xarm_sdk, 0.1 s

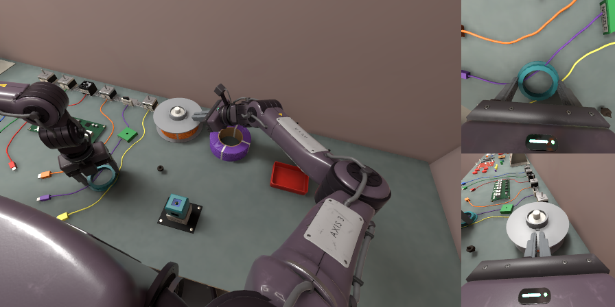R 608 20 87, 16 85 -51, 98 -18 1, 5. L 337 239 20, 1 0 -100, 71 -71 1, 81. Base. Camera 120 -184 643, 56 8 -83, 25 -96 8
right.set_servo_cartesian([608.2, 19.5, 86.6, 179.1, -59.6, 80.6])
right.set_gripper_position(37)
left.set_servo_cartesian([336.6, 238.7, 20.4, 179.7, -0.4, 45.0])
left.set_gripper_position(622)
base.move(0.0, 0.0, 0.0)

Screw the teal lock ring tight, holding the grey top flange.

right.set_servo_cartesian([608.3, 19.8, 86.6, 179.1, -59.6, 80.6])
right.set_gripper_position(57)
left.set_servo_cartesian([338.1, 237.5, 23.2, 180.0, -0.2, 46.3])
left.set_gripper_position(462)
base.move(0.1, 0.0, 0.0)
